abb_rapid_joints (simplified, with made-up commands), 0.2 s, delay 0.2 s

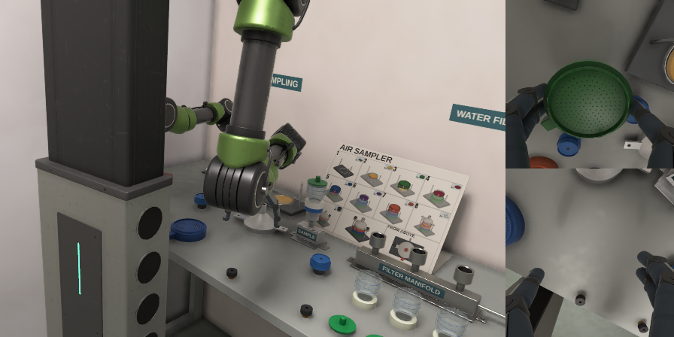R joints -11 -21 120 40 -108 81, 287 -114 104, 0 0 -100, 49 -87 0, 122, tips 0 -70 145, 12 69 147, -12 69 147. L joints -1 21 70 39 -89 94, 599 145 88, -1 1 -100, 4 -100 -1, 98, tips 0 57 145, 12 -59 147, -12 -59 147. Torso joints 787. Base. Camera -649 -621 582, 83 46 -30, 51 -86 9
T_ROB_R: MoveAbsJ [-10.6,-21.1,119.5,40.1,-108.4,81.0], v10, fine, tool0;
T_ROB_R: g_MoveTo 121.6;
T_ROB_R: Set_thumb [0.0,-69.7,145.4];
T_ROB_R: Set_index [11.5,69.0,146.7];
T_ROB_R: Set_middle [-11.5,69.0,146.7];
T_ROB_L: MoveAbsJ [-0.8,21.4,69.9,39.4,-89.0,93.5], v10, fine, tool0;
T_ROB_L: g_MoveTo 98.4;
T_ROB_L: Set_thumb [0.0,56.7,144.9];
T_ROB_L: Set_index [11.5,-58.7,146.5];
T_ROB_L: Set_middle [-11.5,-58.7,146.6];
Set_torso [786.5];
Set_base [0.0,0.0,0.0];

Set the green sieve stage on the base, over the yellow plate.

T_ROB_R: g_MoveTo 121.3;
T_ROB_R: Set_thumb [0.0,-69.8,145.3];
T_ROB_R: Set_index [11.5,69.0,146.6];
T_ROB_R: Set_middle [-11.5,69.0,146.6];
T_ROB_L: MoveAbsJ [-14.0,21.5,70.9,33.7,-69.8,121.7], v300, fine, tool0;
T_ROB_L: g_MoveTo 83.9;
T_ROB_L: Set_thumb [0.0,37.7,145.2];
T_ROB_L: Set_index [11.5,-42.2,147.5];
T_ROB_L: Set_middle [-11.5,-42.3,147.5];
Set_base [-0.1,0.1,0.0];
